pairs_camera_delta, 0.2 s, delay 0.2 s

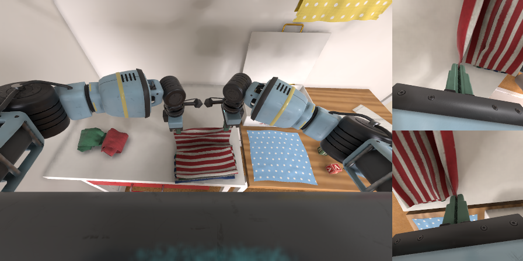R 126 -13 638, 0 57 82, -7 -82 57, 3. L -74 -2 630, 0 56 83, 7 83 -56, 3. Base. Head 0 55. Camera 736, 0 -57 -82

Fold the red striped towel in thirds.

R: position x=+3 y=+7 z=-38 rotation rx=+2.0 ry=+0.1 rz=+0.0 grip=+2 | L: position x=+3 y=+7 z=-39 rotation rx=+2.0 ry=+0.0 rz=+0.0 grip=+2 | base forward=+0 left=+0 turn_left=+0.0 | head pan=+0.0 tilt=-0.1
